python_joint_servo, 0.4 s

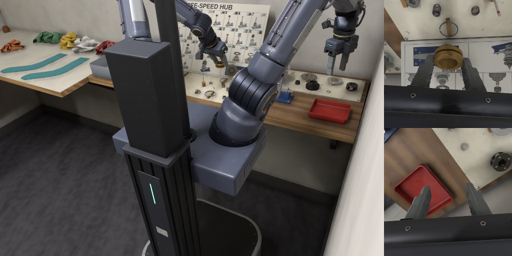R joints 10 25 -7 89 -19 62 -66, 473 -369 978, 0 0 -100, 84 -54 0, 53. L joints 4 26 31 127 -83 36 -100, 440 93 954, 49 -8 -87, 18 98 0, 42. Torso joints 518. Base. Camera -661 -476 1501, 67 46 -58, 51 -86 -9
right.servo_j([0.176, 0.430, -0.122, 1.555, -0.323, 1.080, -1.144])
right.gripper.move(0.053)
left.servo_j([0.067, 0.448, 0.540, 2.208, -1.454, 0.624, -1.751])
left.gripper.move(0.042)
torso.move(0.518)
base.move(0.000, 0.000, 0.000)

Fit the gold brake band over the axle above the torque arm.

left.servo_j([-0.200, 0.540, 0.620, 2.036, -1.282, 0.891, -1.642])
left.gripper.move(0.032)
